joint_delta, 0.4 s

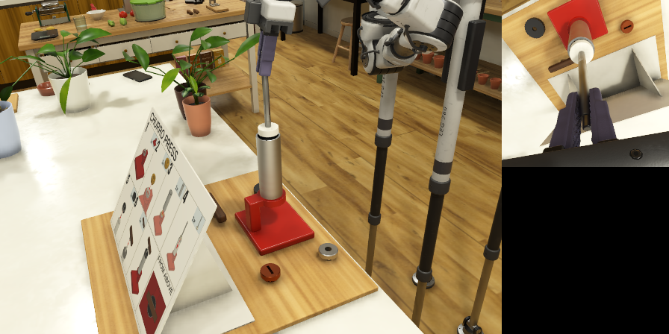R joints -79 113 64 73 73 108 -1, 685 321 385, 21 0 -98, 6 100 1, 11. Torso joints 676. Base. Camera 912 1082 648, -21 -83 -51, -96 28 -7

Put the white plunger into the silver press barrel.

R485477507541507479486489
